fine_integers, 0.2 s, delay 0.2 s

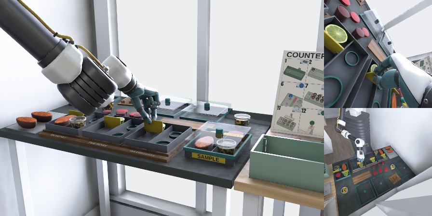R 377 -600 69, -17 -29 -94, 76 -65 6, 0, tips 15 41 124, 24 53 126, 7 53 125, -10 43 56, -22 42 51. Base. Camera -722 -403 439, 94 -20 -28, -22 -98 -2
37663,-60038,6909,26515,12056,-4133,0,1519,4086,12396,2364,5260,12550,709,5336,12506,-1011,4314,5569,-2206,4173,5108,0,0,0

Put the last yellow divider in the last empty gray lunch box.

37639,-60024,5938,26408,11967,-4039,0,2295,8396,9593,1692,2668,11058,358,3137,11104,-1022,4341,5544,-2149,4134,5109,3,14,-5
